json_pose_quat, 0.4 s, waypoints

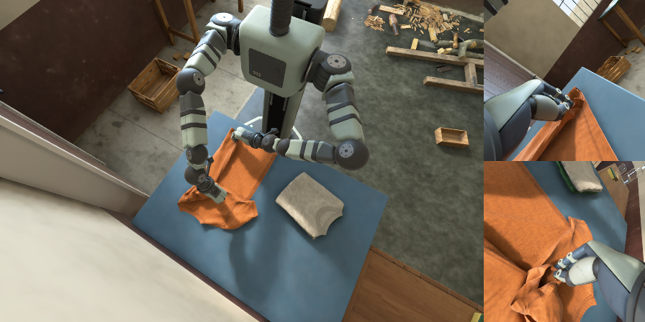R 574 37 859, 0 -26 -96, 5 96 -26, 0, tips 11 31 104, 18 42 105, 2 39 105, -11 38 102. L 311 -26 855, -1 -41 -91, 1 91 -41, 0, tips 13 -46 100, 18 -47 105, 3 -39 102, -10 -40 102. Base. Camera 690 267 1748, -30 -23 -93, -51 86 -5
{"right": {"position": [0.574, 0.037, 0.859], "rotation": [0.003, 0.023, 0.991, -0.133], "gripper": 0.000, "thumb": [0.011, 0.031, 0.104], "index": [0.018, 0.042, 0.105], "middle": [0.002, 0.039, 0.105], "ring": [-0.011, 0.038, 0.102]}, "left": {"position": [0.311, -0.026, 0.855], "rotation": [0.002, -0.005, -0.978, 0.210], "gripper": 0.000, "thumb": [0.013, -0.046, 0.100], "index": [0.018, -0.047, 0.105], "middle": [0.003, -0.039, 0.102], "ring": [-0.010, -0.040, 0.102]}, "base": [0.000, 0.000, 0.000]}

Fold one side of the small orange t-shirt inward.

{"right": {"position": [0.575, 0.044, 0.859], "rotation": [0.005, 0.016, 0.987, -0.158], "thumb": [0.015, 0.051, 0.097], "index": [0.016, 0.028, 0.099], "middle": [0.004, 0.033, 0.102], "ring": [-0.011, 0.039, 0.102]}, "left": {"position": [0.311, -0.020, 0.855], "rotation": [0.003, -0.005, -0.970, 0.242], "thumb": [0.018, -0.068, 0.082], "index": [0.016, -0.024, 0.093], "middle": [0.004, -0.035, 0.100]}}
